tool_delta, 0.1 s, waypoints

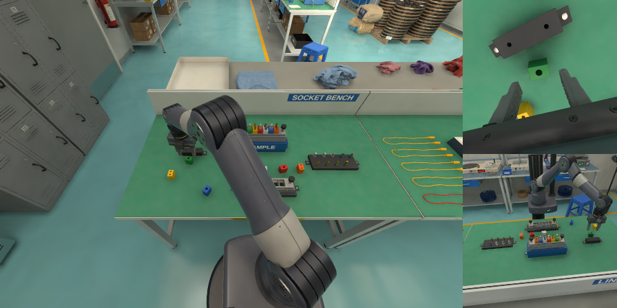R -206 637 508, 1 100 -1, 99 -1 -13, 56. Base. Head 0 52. Camera 713, 0 78 62, 100 0 0

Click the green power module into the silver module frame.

R500500505 B500500500
